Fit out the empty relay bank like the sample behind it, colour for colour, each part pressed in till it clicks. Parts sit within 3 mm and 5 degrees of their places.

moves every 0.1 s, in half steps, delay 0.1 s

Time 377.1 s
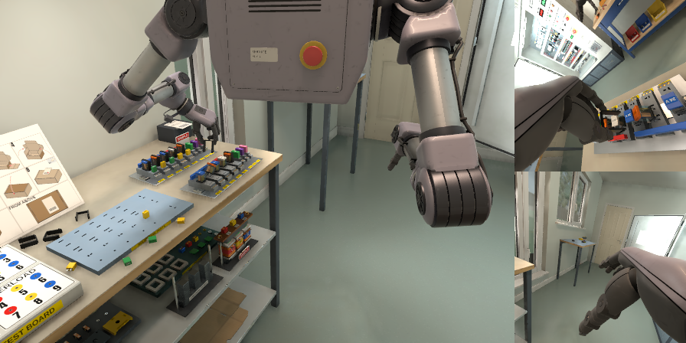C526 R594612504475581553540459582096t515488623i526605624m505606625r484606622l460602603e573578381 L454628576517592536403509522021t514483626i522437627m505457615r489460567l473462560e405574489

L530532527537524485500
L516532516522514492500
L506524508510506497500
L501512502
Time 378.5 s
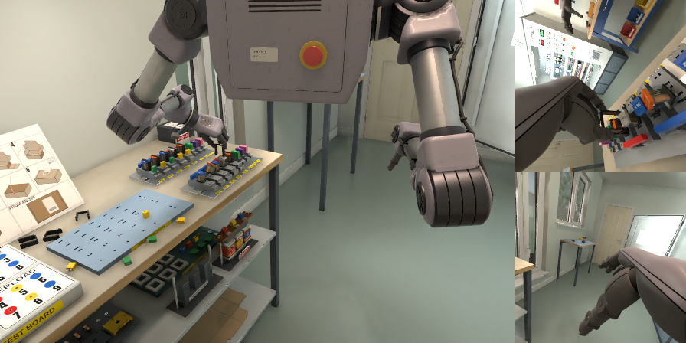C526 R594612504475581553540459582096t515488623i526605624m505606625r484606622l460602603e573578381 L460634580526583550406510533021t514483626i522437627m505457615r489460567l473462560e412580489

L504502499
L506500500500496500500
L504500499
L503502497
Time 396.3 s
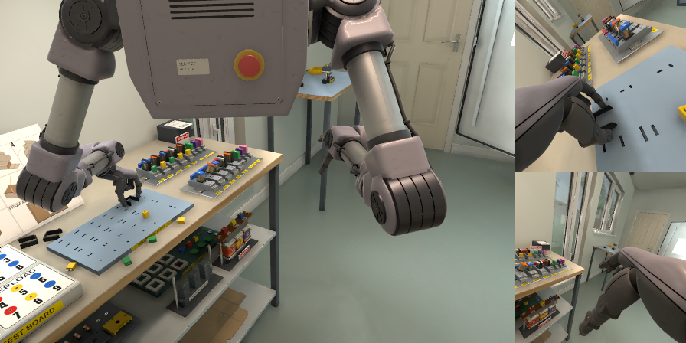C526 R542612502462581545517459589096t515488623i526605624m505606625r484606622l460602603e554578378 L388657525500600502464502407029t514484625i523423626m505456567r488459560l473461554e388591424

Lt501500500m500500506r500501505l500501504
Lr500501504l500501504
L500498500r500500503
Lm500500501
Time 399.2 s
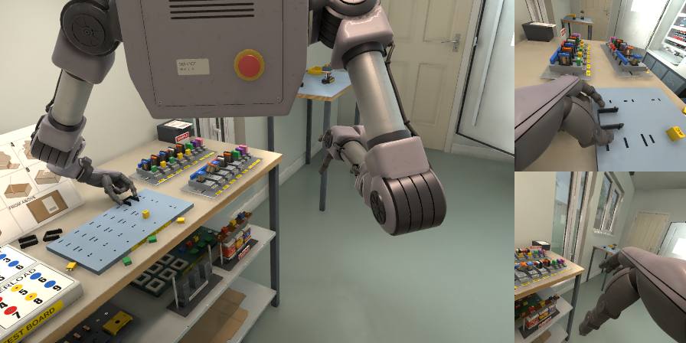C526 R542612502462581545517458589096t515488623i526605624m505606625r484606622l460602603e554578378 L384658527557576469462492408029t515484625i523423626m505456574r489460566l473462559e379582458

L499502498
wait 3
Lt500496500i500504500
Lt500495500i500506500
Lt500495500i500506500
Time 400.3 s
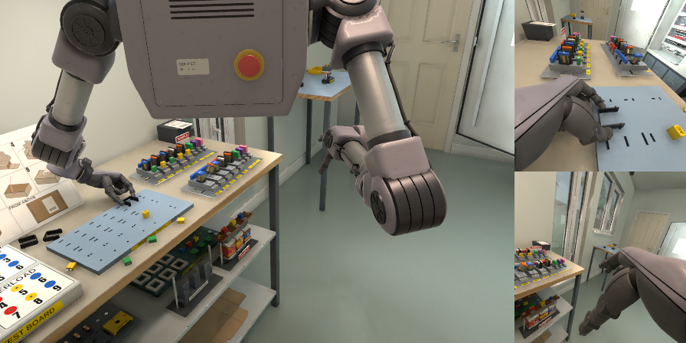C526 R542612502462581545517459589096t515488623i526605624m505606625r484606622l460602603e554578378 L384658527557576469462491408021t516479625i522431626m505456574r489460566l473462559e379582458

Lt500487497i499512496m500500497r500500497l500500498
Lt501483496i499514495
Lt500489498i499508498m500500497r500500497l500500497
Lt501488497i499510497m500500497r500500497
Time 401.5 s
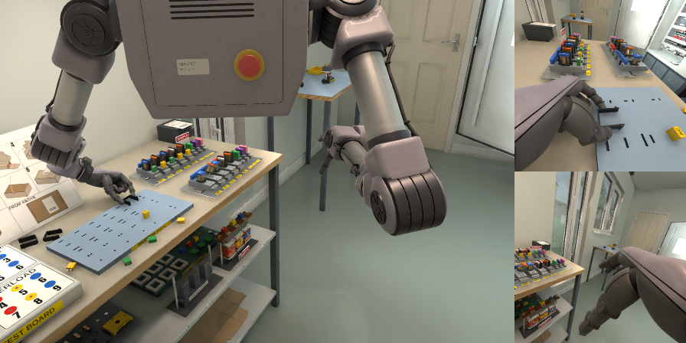C526 R542612502462581545517458589096t515488623i526605624m505606625r484606622l460602603e554578378 L384657527557576469462491408019t515478625i522432626m505456564r488458557l473461552e379582458

L517450489517508514500
L533450477529514522500
L547458469540520529500t502490498i499509498r500499500l500499499
L553468466547522534500t502488497i499511497
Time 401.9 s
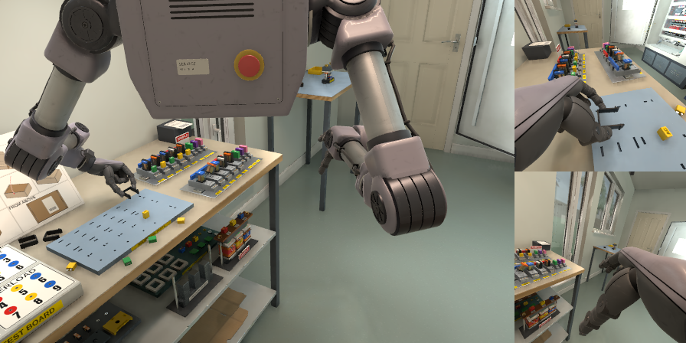C526 R542612502462581545517459589096t515488623i526605624m505606625r484606622l460602603e554578378 L389647524542589480453502412020t515478624i522432626m505455563r488458556l472461552e372581437

L554476465551522536500t502486497i499513496
L554482465551524536500t502485497i499515496r500500499l500499500
L554486465551524536500t503484496i499516495
L556492464551524536500t503485497i499514496m500500499
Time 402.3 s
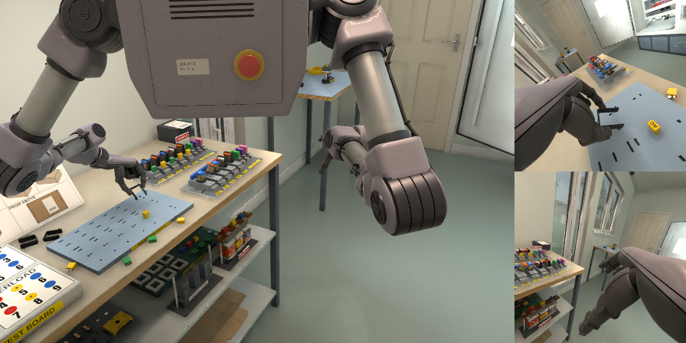C526 R542612502462581545517459589096t515488623i526605624m505606625r484606622l460602603e554578378 L399643517515598510436517425019t515478624i522432625m505455563r488457556l472460551e373580417

L551496465548522535500t503484496i499516495
L550498466548522535500t502489498i499511497
L550502466548522535500t502491499i499509498
L550506466548522535500t502489498i499511497
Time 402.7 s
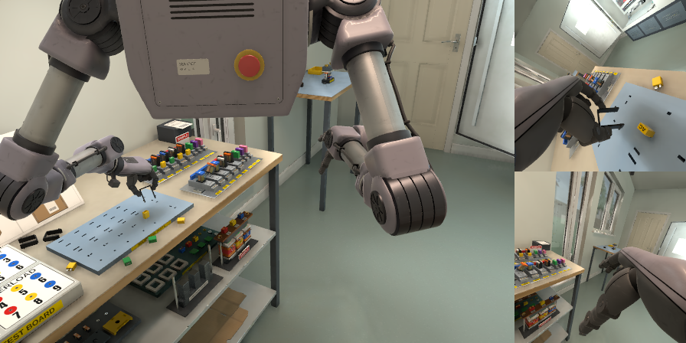C526 R542612502462581545517459589096t515488623i526605624m505606625r484606622l460602603e554578378 L409642511494590543420522444020t515478624i522432625m505455562r488457556l472460551e388584400

L547510469545520532500t503487497i499513496
L541512471543520532500t502488498i499511497
L537514472538518530500t502487497i499512496
L529518478531514524500t502488498i499511498
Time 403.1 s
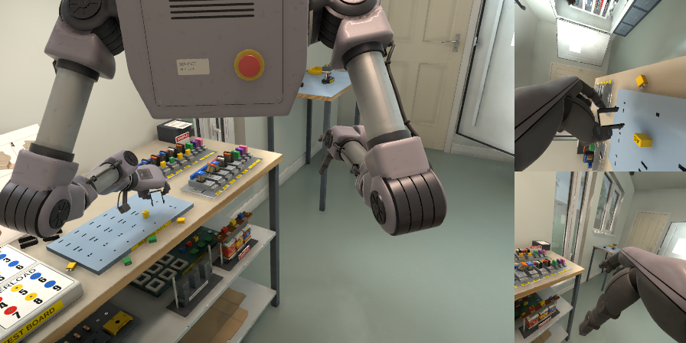C526 R542612502462581545517459589096t515488623i526605624m505606625r484606622l460602603e554578378 L418644506484570569409517462019t515478624i522432625m505455562r488457556l472460551e403584389

L518524487520510515500t502492499i499507499
L509522495511506507500m500500501
L502514499i499508498r500500501
L500506500
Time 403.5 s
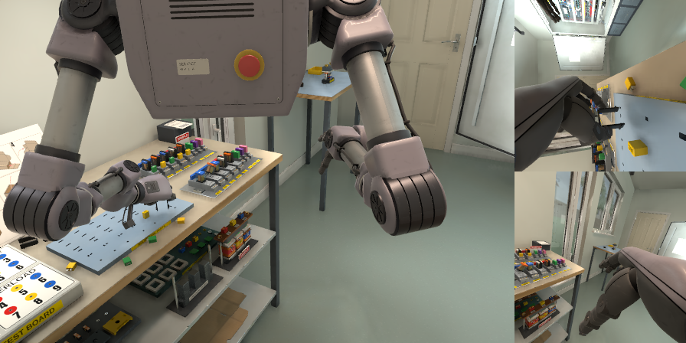C526 R542612502462581545517459589096t515488623i526605624m505606625r484606622l460602603e554578378 L420648505482562577407514467020t516478624i522431626m505455563r488457556l472460551e405584388

L500502500
hold
hold
L501510502498502501500
L503516503
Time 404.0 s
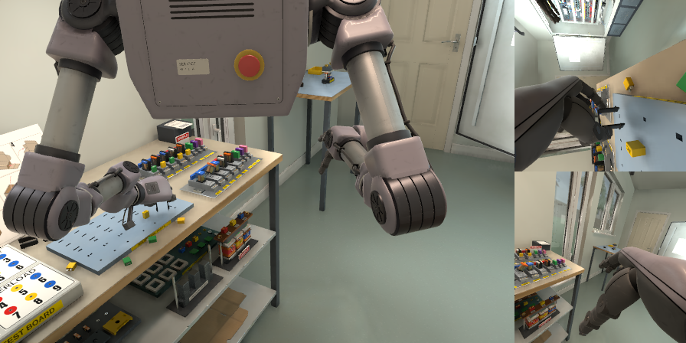C526 R542612502462581545517459589096t515488623i526605624m505606625r484606622l460602603e554578378 L420649505483562576406513468020t516478625i522432626m505455563r488457556l472460551e405584388

L503514503
L500510500497500500500
L500510500
L500506500
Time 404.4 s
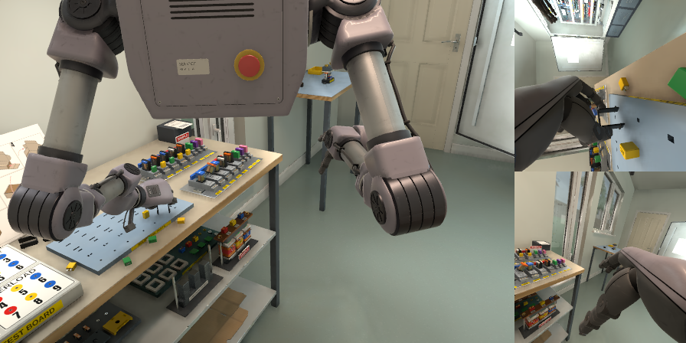C526 R542612502462581545517459589096t515488623i526605624m505606625r484606622l460602603e554578378 L420651505483563576406513468020t516478625i522432626m505455563r488457556l472460551e406586390

L500504500
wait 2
Lt500494499i499506499
L500500500t500498500i500502500
Lt500501500i500499500
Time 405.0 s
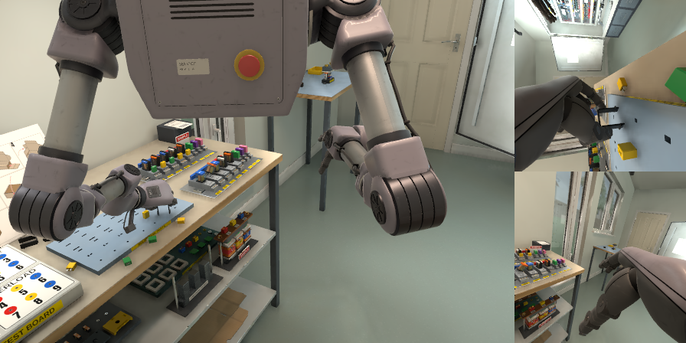C526 R542612502462581545517459589096t515488623i526605624m505606625r484606622l460602603e554578378 L421652505483563576406513468020t515478625i522431626m505455563r488457556l472460551e406586390

hold
Lt500501500i500499500
Li500499500
Lt500503500i500497500
Lt500506500i500493500m500501503r500501503l500501502
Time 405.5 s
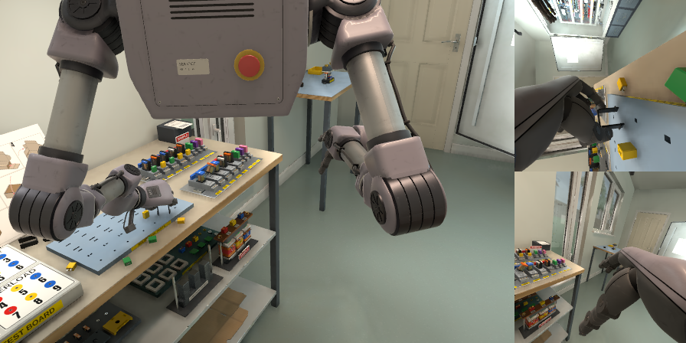C526 R542612502462581545517459589096t515488623i526605624m505606625r484606622l460602603e554578378 L421652505483563576406513468024t515481625i523429626m505455563r488457556l472460551e406586390

Lt500507500i501492500m500501507r500501505l501502505
Lt500503500m500501507r500501505l501502506
Lm500500506r500501505l500502505
Lm500500504r500501504l500501503
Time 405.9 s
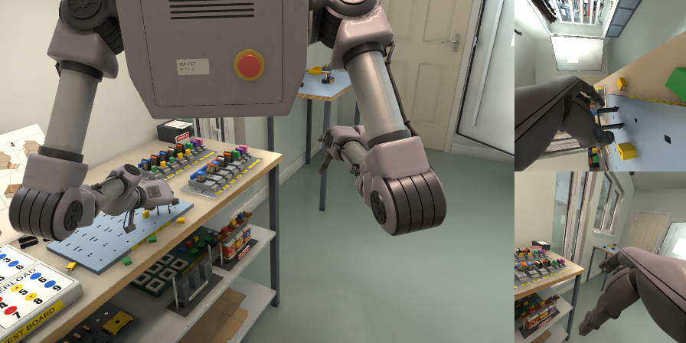C526 R542612502462581545517459589096t515488623i526605624m505606625r484606622l460602603e554578378 L421652505483563576406513468032t515486625i523421626m505457571r489459562l473462557e406586390

Lm500500503r500501503l500500502
Lr500501502
L500498500l500500501
L503496503489500496500
L502494506476500494500
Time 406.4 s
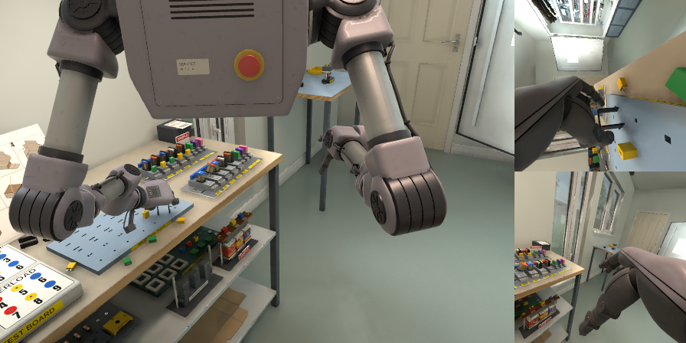C526 R542612502462581545517459589096t515488623i526605624m505606625r484606622l460602603e554578378 L421651505483564575406513468032t515486625i523421626m505457574r489460566l473462559e406586390

L501490510467500491500
L498490510464498491500
L498494507474498493500
L500498503486498496500
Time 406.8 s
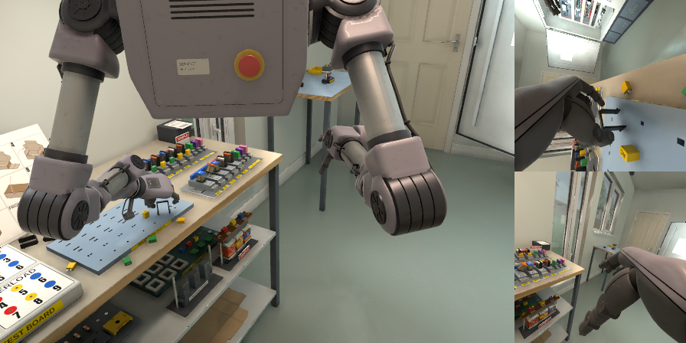C526 R542612502462581545517458589096t515488623i526605624m505606625r484606622l460602603e554578378 L421650506487578561407511465032t515486625i523421626m505457574r489460566l473462560e407588394

L500500500
hold
hold
hold
Lm500503503
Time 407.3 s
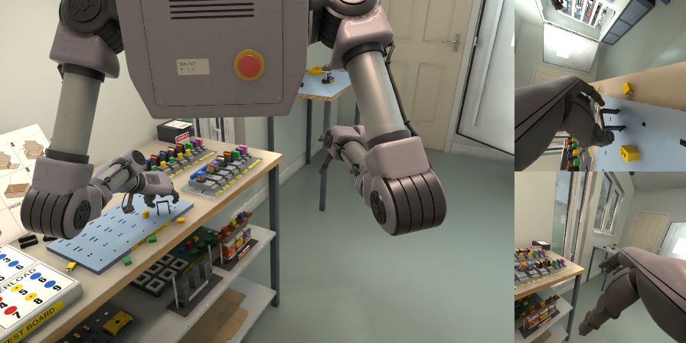C526 R542612502462581545517459589096t515488623i526605624m505606625r484606622l460602603e554578378 L421650506488582556407511464032t515486625i523421626m505457574r489460566l473462560e407589395

Lm500501505
Lm500501506
Lm500500506
Lm500501505
Lm500501505
